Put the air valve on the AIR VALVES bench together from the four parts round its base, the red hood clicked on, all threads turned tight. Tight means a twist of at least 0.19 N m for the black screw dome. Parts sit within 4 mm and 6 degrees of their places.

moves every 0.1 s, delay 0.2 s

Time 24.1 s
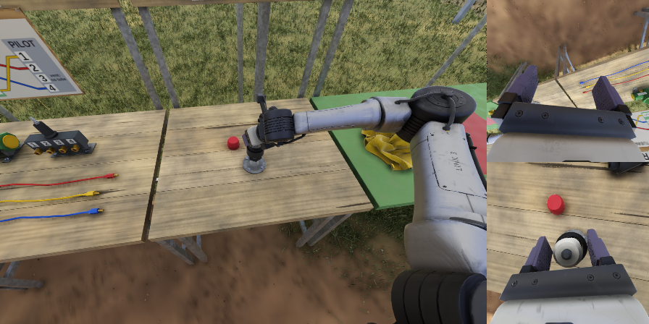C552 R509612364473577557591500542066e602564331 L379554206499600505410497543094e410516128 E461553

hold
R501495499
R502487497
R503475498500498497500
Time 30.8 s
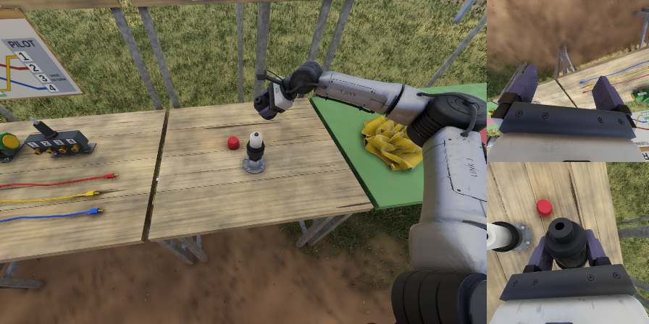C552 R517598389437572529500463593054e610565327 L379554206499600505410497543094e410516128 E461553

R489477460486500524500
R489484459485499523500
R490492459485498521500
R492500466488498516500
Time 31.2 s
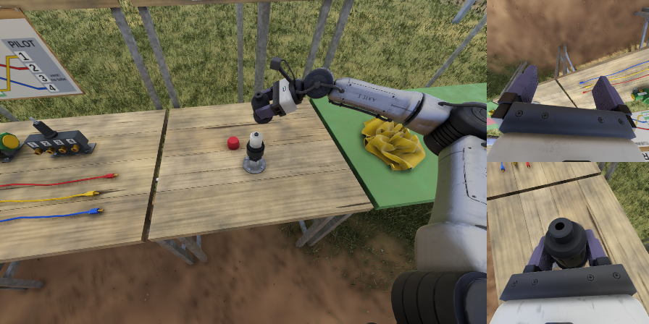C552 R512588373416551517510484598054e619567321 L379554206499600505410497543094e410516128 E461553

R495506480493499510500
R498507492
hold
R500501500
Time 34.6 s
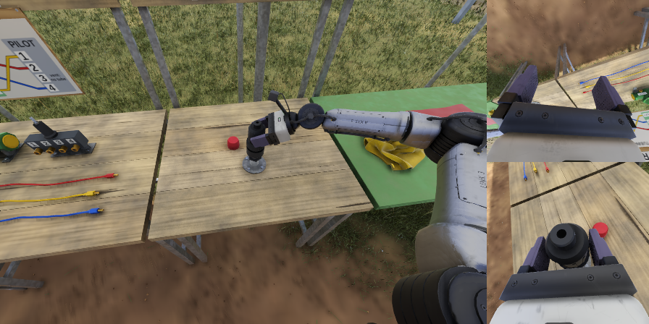C552 R508606360413549507508501600066e620571320 L379554206499600505410497543094e410516128 E461553

R500500501498500473500
R502501501497500473500
R504502500497500473500
R505502499498500473500e469481513
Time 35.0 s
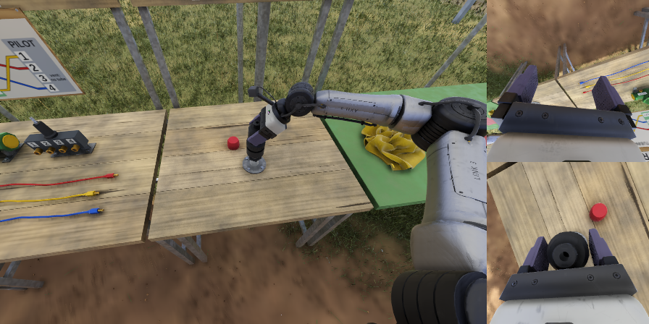C552 R508605361438578506509500600066e611566326 L379554206499600505410497543094e410516128 E461553

R505502499498500473500e468481512
R505501500498500473500
R504501500498500477500
R503501499498500481500
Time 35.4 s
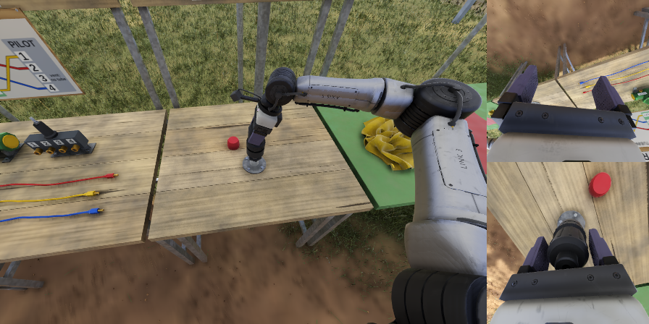C552 R509606361472596503509500600066e599559332 L379554206499600505410497543094e410516128 E461553

R502500499499500489500
hold
R501500500500500499500
hold
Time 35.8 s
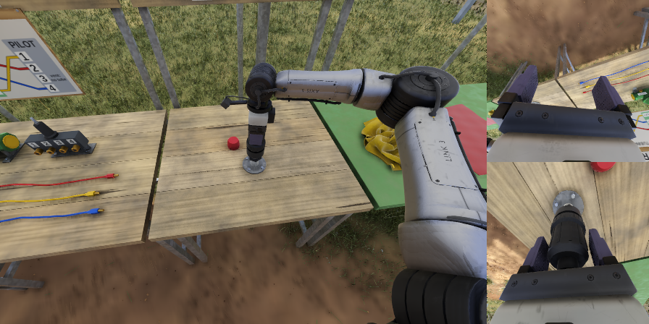C552 R511607360499600500510500600066e589555335 L379554206499600505410497543094e410516128 E461553

R500500500500500500485
hold
hold
hold
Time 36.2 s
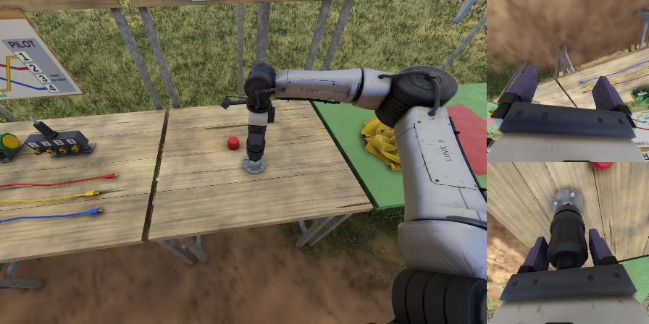C552 R511606360500600500510500600066e588555335 L379554206499600505410497543094e410516128 E461553

hold
hold
R500500500500501500500
R500501500500510500496
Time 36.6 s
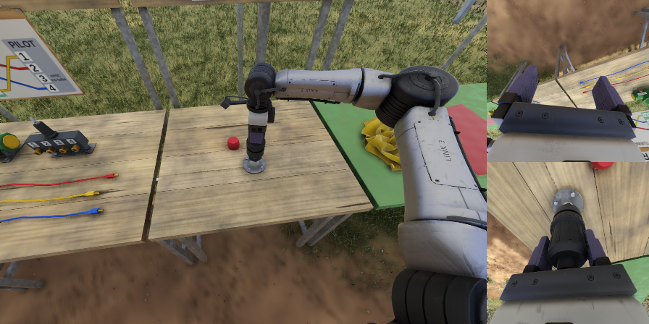C552 R511606360500600500510500600054e588555335 L379554206499600505410497543094e410516128 E461553

R500501500500521500500
R500501500500536500500
R500501500500549500500e500495499
R500501500500556500500
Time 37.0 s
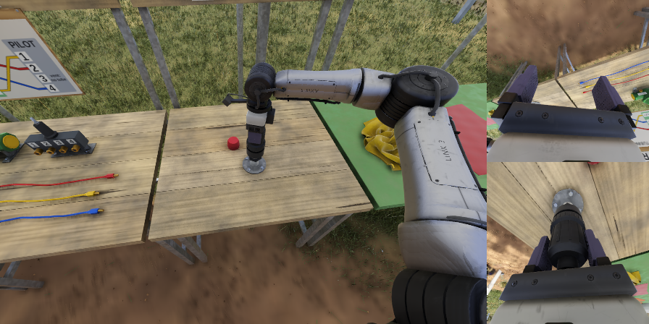C552 R511606360500600500530500595054e588555335 L379554206499600505410497543094e410516128 E461553

R500501500500557500500
R500501500500557500500
R500501500500557500500
R500501500500557500500e500495499
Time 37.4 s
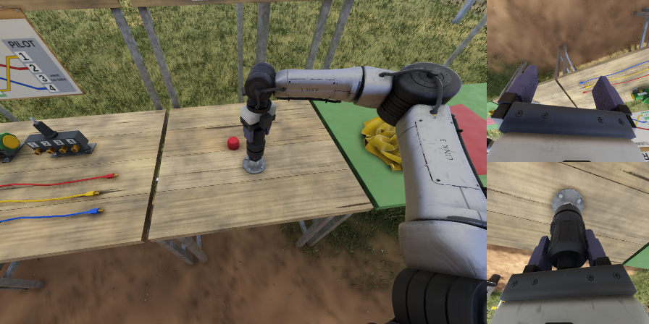C552 R511606360500600500589500545054e588554334 L379554206499600505410497543094e410516128 E461553

R500501500500557500500
R500501500500558500500
R500501500500558500500
R500501500500557500500e500496499
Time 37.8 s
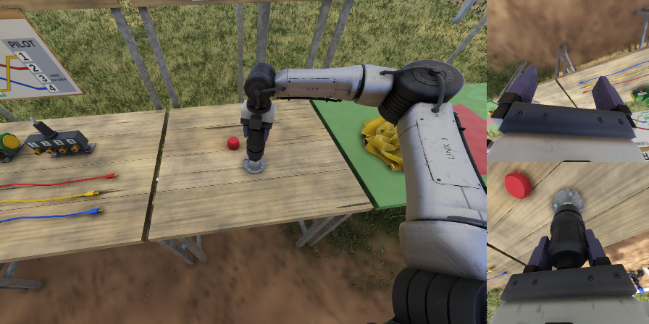C552 R511607360500600500594500465054e588553334 L379554206499600505410497543094e410516128 E461553

R500501500500556500500
R500501500500548500500
R500501500500537500500
R500501500500521500500
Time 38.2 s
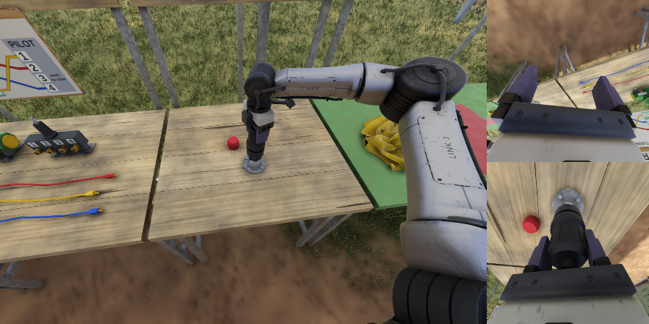C552 R511606360500600500539500408054e588551334 L379554206499600505410497543094e410516128 E461553

R500501500500508500500
hold
hold
R500501500500500500510
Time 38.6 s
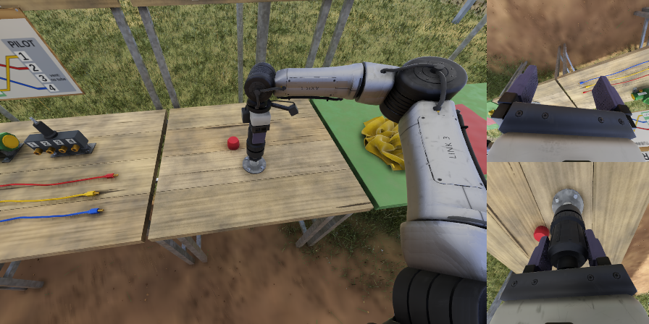C552 R511606360500600500513500401054e588551334 L379554206499600505410497543094e410516128 E461553

hold
hold
hold
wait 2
R500499500500494500500
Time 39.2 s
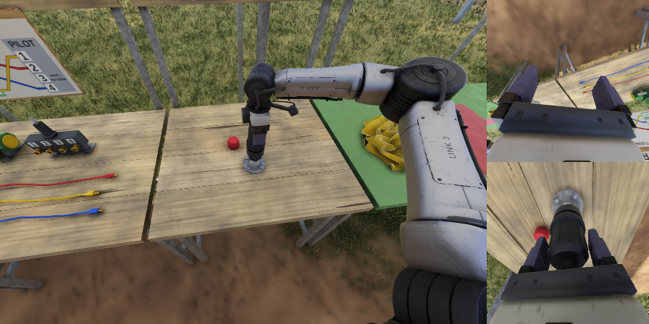C552 R511607360500600500513500401064e588551334 L379554206499600505410497543094e410516128 E461553

R500500500500479500500
R500500500500464500500e500499500
R500500500500452500500
R500499500500445500500
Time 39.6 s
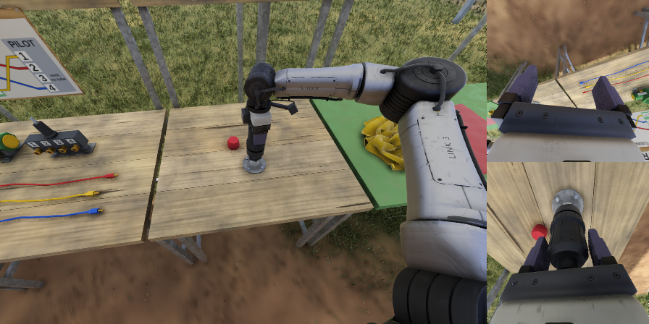C552 R511607360500600500526500403064e588552334 L379554206499600505410497543094e410516128 E461553

R500500500500443500500
R500500500500443500500e501502500
R500500500500443500500
R500500500500443500500
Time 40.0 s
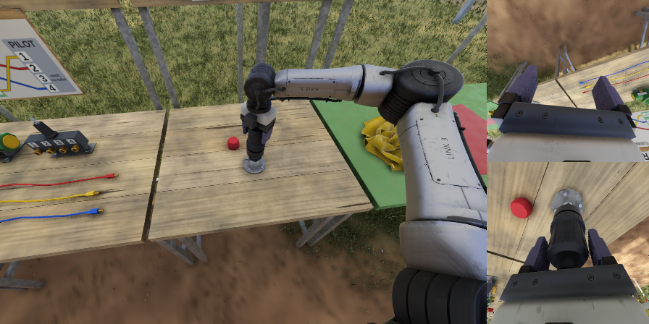C552 R511607360500600500585500447064e588553334 L379554206499600505410497543094e410516128 E461553

R500500500500443500500
R500501500500443500500e500501500
R500500500500443500500
R500500500500443500500
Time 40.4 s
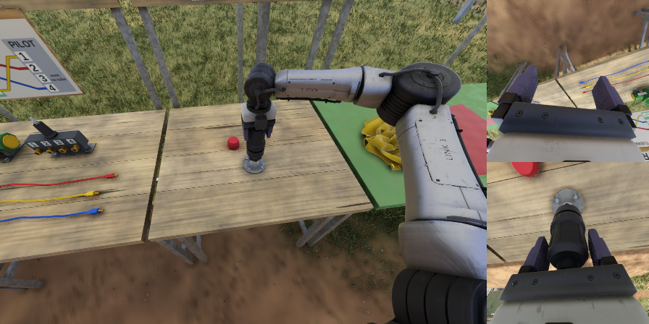C552 R511607360500600500596500526064e588554335 L379554206499600505410497543094e410516128 E461553

R500500500500443500500
R500500500500442500500e501501500
R500500500499443500500
R500500500499443500500
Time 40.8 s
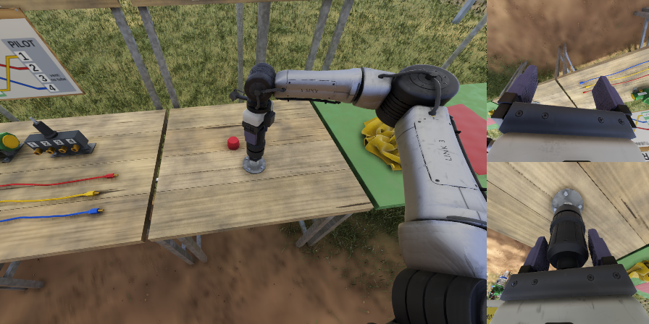C552 R511607360500600500546500589064e588555335 L379554206499600505410497543094e410516128 E461553

R499500500500443500500
R500500500500443500500e500501500
R500500500500442500500
R500500500500442500500
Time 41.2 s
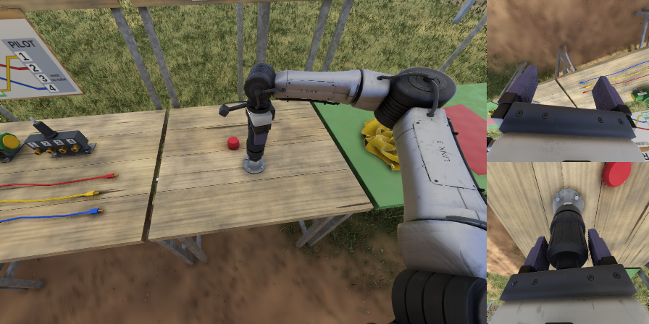C552 R511607360500600500466500594064e588556335 L379554206499600505410497543094e410516128 E461553

R500500500500443500500e501501500
R500500500500443500500
R500500500500443500500
R500501500500443500500
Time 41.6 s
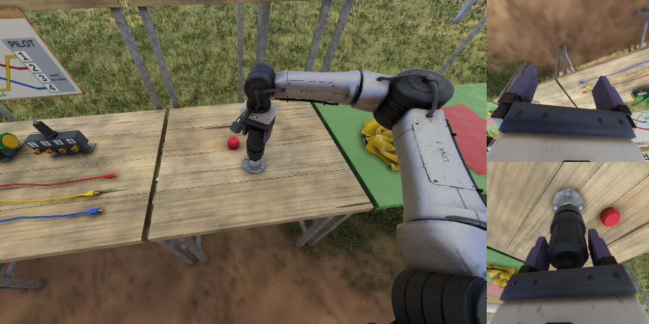C552 R511607360500600500407500537064e588557335 L379554206499600505410497543094e410516128 E461553

R500500500500443500500e500500500
R500500500500446500500
R500499500500452500500
R500500500500464500500
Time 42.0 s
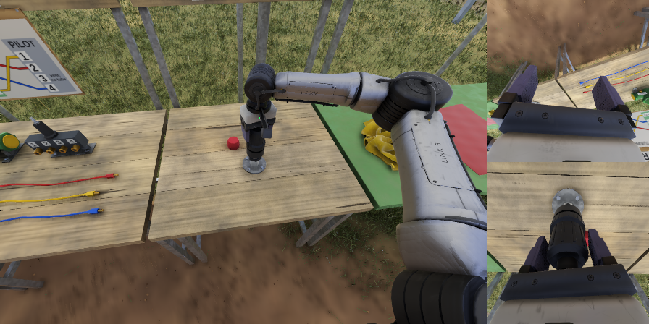C552 R511607360500600500410500457064e589558335 L379554206499600505410497543094e410516128 E461553

R500500500500481500500
hold
hold
R500500500500500500487
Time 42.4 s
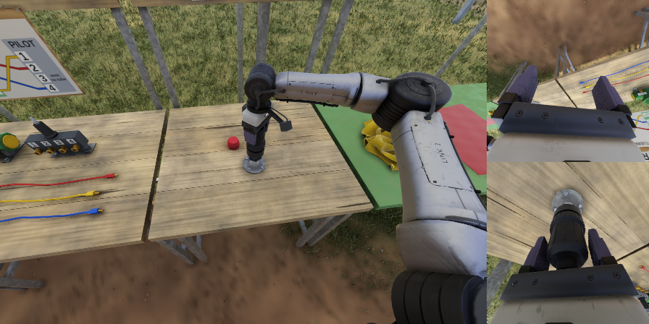C552 R511607360500600500443500418064e589559335 L379554206499600505410497543094e410516128 E461553

hold
hold
hold
hold
R500500500
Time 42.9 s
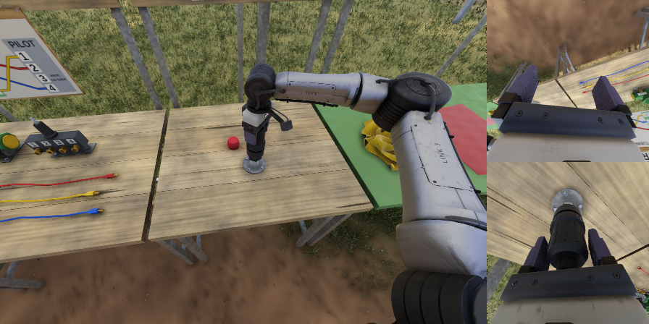C552 R511607360500600500444500417063e589559335 L379554206499600505410497543094e410516128 E461553

R500500500500501500500
R500500500500513500496
R500500500500528500500
R500500500500543500500e498496500
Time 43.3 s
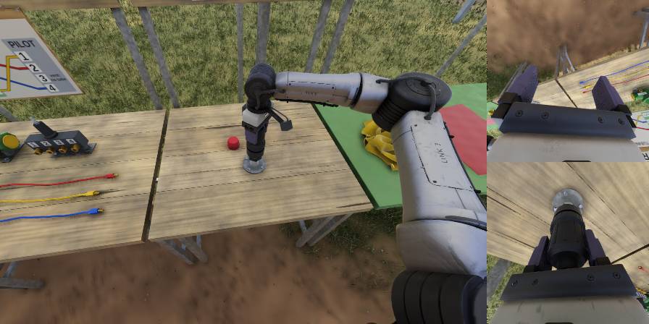C552 R511607360500600500442500418054e589559335 L379554206499600505410497543094e410516128 E461553

R500500500500552500500
R500500500500556500500
R500500500500557500500
R500500500500557500500e499497500
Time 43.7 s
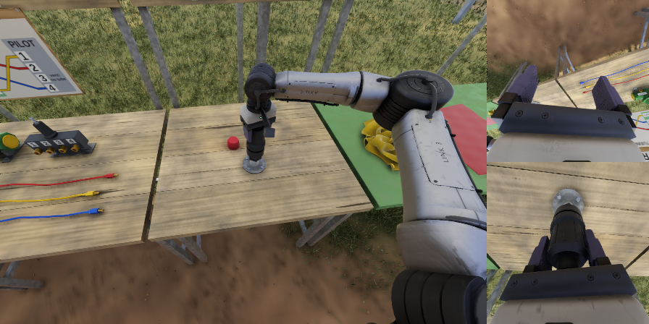C552 R511607360500600500402500479054e589558335 L379554206499600505410497543094e410516128 E461553

R500500500500557500500
R500500500500557500500
R500500500500558500500e501496499
R500500500500557500500
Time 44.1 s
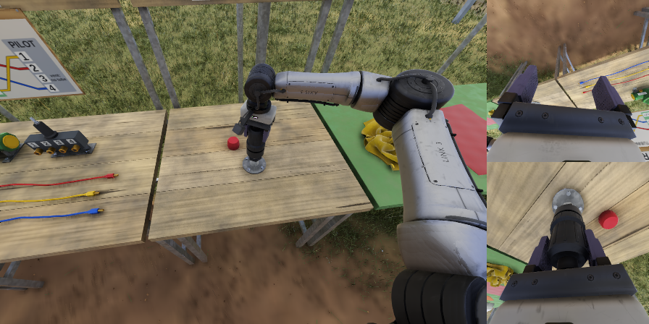C552 R511607360500600500413500550054e588557335 L379554206499600505410497543094e410516128 E461553

R499500500500557500500
R499500500500557500500e499498500
R499500500500557500500
R500500500500557500500
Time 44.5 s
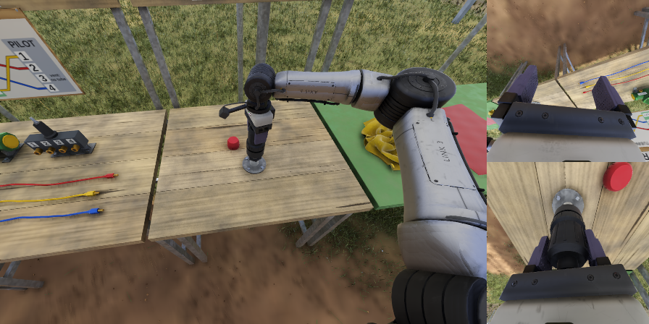C552 R511607360500600500478500598054e588556335 L379554206499600505410497543094e410516128 E461553

R500500500500558500500e500496499
R499500500500557500500
R499500500500557500500
R499500500500557500500e501496499
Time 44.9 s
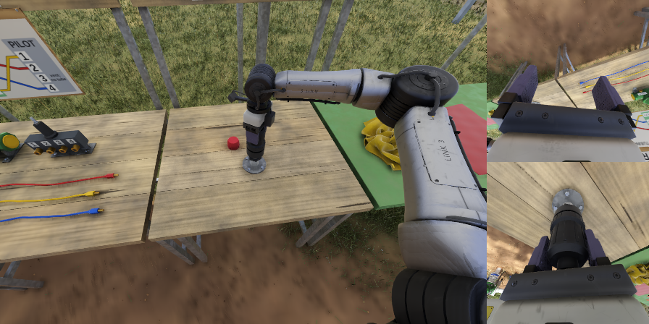C552 R511607360500600500557500582054e588555335 L379554206499600505410497543094e410516128 E461553

R500500500500558500500
R500500500500557500500
R500500500501557500500
R500500500500557500500e500494499
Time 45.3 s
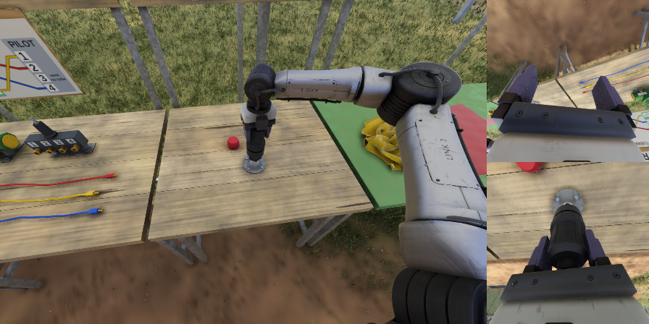C552 R511607360500600500599500513054e588554334 L379554206499600505410497543094e410516128 E461553

R500500500500558500500
R500500500500558500500
R500500500500557500500
R500500500500551500500
